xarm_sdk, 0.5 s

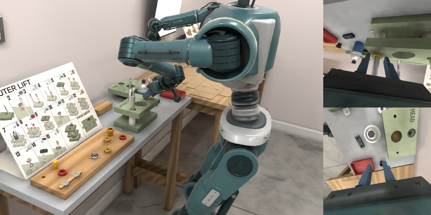R 444 -407 143, 0 -1 -100, 99 -17 0, 30. L 376 -168 90, 62 -36 -70, 50 86 0, 39. Base. Camera -30 1163 687, 23 -88 -43, -96 -28 7
right.set_servo_cartesian([444.0, -406.8, 142.8, 179.8, 0.7, 80.4])
right.set_gripper_position(234)
left.set_servo_cartesian([376.3, -167.9, 89.8, 179.7, 45.8, 149.6])
left.set_gripper_position(300)
base.move(0.0, 0.0, 0.0)

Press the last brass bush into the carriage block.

right.set_servo_cartesian([443.9, -406.7, 142.9, 179.8, 0.7, 80.4])
left.set_servo_cartesian([346.6, -76.2, 108.0, 179.5, 45.4, 158.4])
